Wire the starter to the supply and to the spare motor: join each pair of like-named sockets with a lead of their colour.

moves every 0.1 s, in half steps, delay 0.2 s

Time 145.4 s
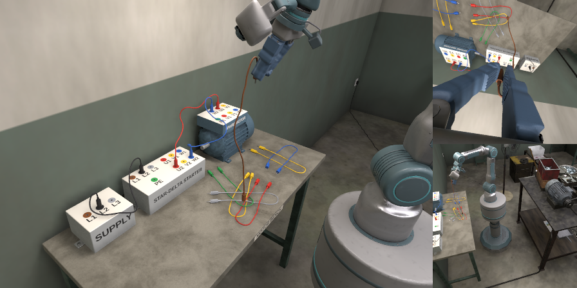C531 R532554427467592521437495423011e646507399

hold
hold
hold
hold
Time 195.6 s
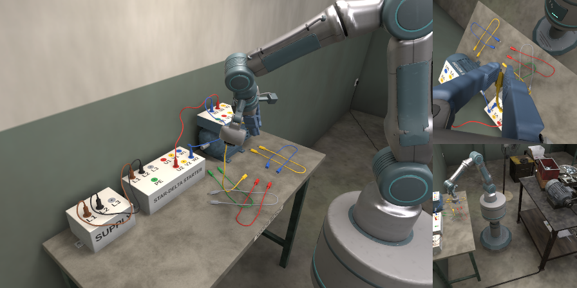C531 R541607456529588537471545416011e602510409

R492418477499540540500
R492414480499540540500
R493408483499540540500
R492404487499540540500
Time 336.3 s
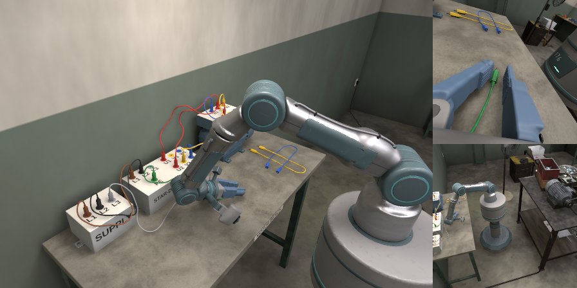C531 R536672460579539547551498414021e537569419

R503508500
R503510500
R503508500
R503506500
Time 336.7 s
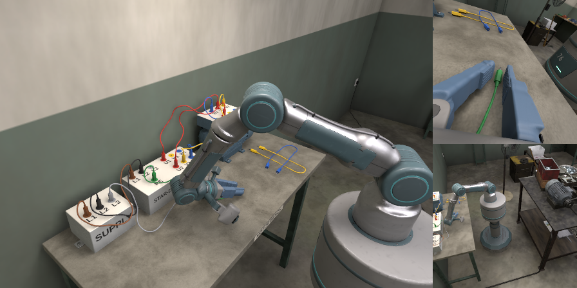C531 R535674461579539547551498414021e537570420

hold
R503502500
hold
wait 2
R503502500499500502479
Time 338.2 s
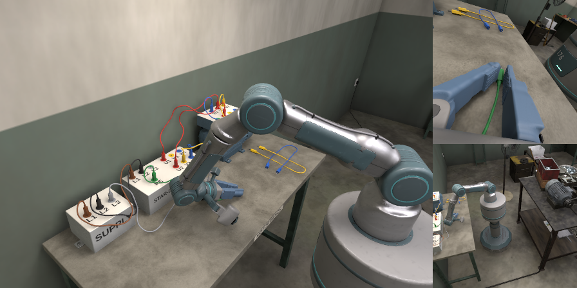C531 R534674460579539547551498414011e537571420

R448412435502514521500
R447410436503520527500
R446408441504524532500
R446406445505526535500
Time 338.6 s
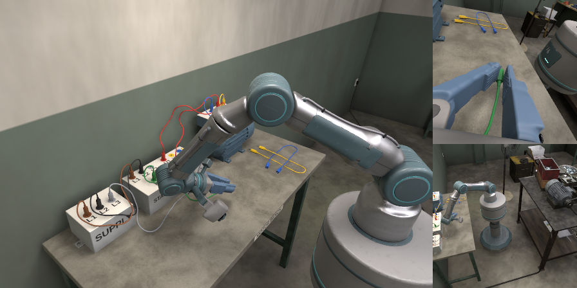C531 R524658448577548542545506411011e540562413

R447400453504528539500
R449396465503528541500
R452392481505528542500
R456390501506530543500
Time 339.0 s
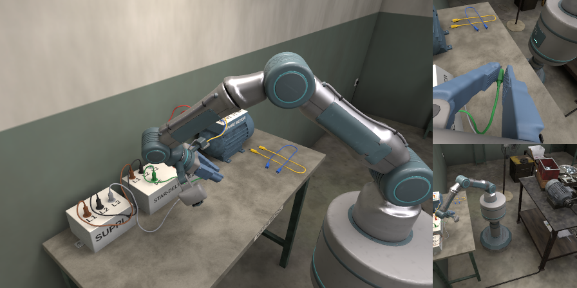C531 R512638437568566530524519405011e547549410

R465394526505532545500
R476400552504532547500
R488412577506530548500
R496426593507530546500
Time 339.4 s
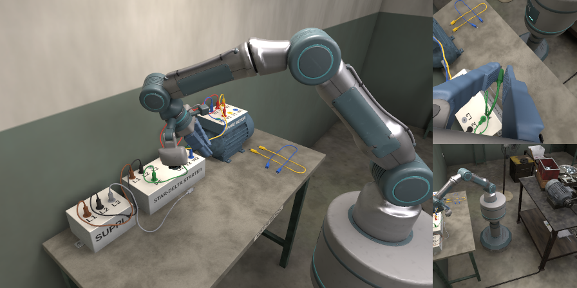C531 R502616439549585520494526404011e559535412

R504440603507530546500
R510452612507530546500
R517462616508530545500
R519472616508530545500
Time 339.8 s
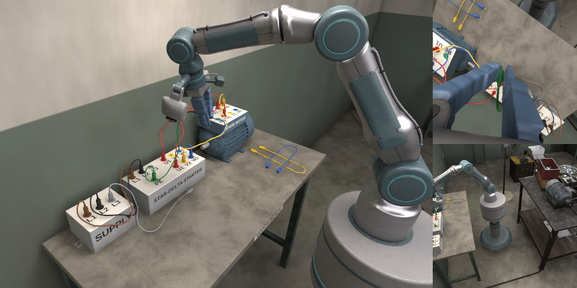C531 R502601460522596515464523409011e574524419

R521482617507528542500
R524492619507526539500
R526504620508524537500
R527516619506522536500
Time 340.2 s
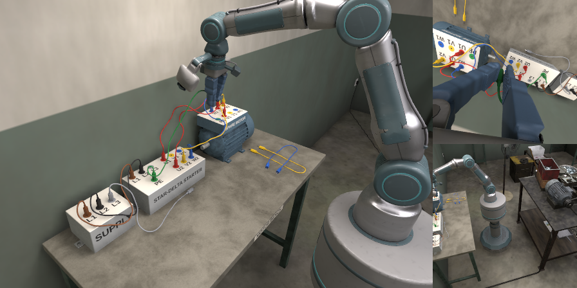C531 R506596485494598518440511421011e589518425

R528536610505520531500
R526562596504516525500
R518578569506512516500
R511578537
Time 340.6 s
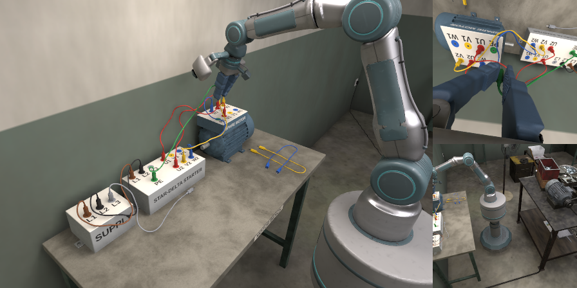C531 R511602509474594524427497432011e596517431

R506562512502500501500
R504540501
R504522498
hold
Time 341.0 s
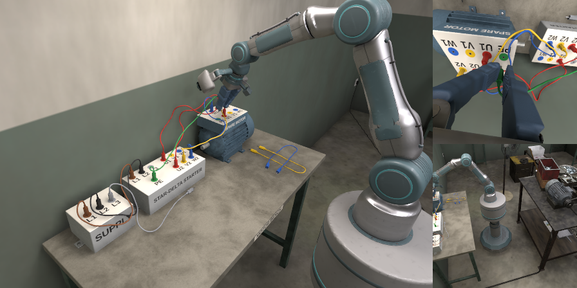C531 R513617517470592527425495434011e594519438

hold
hold
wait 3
R501506496500500503500
R499514494
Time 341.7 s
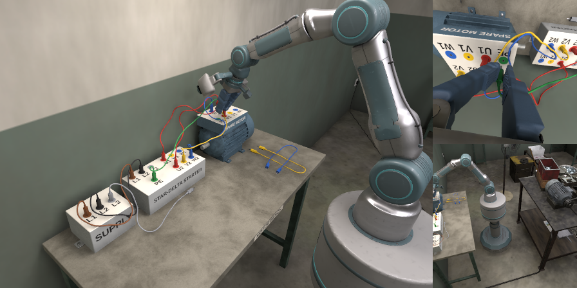C531 R513619517470592527425495434011e593520439

R499514494500500503500
R500510497
R503508500
R503508500
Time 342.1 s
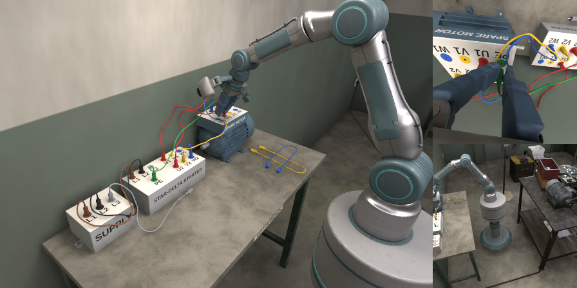C531 R512622516469591527425494434011e593520439

R503510500
R501510498
R501512498
R504514498
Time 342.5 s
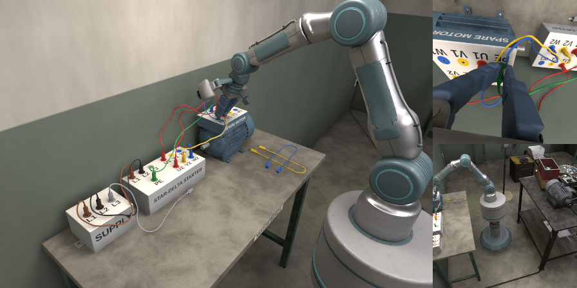C531 R512624516469591527425494434011e592521439

R504518498
R504520498
R504526498
R504530498
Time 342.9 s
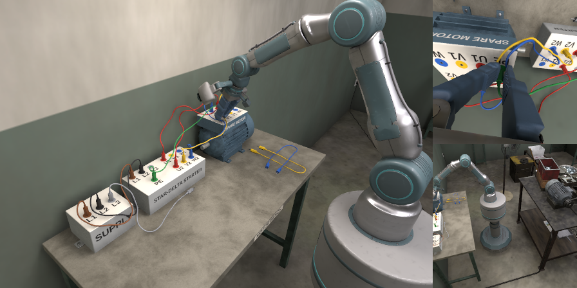C531 R513626516468591528425494434011e592521440

R505526496
hold
R502514497
R502504497
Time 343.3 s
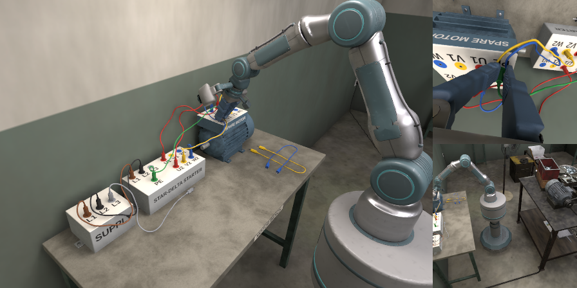C531 R513627516468590528425494434011e591522440

R501498498
R501496498
hold
hold
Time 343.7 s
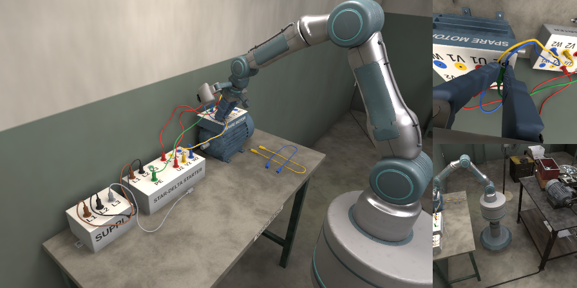C531 R513627516469591527425494434011e591522440

R501496498500500500510
R501496498500500500508
hold
R503496500
R504494498
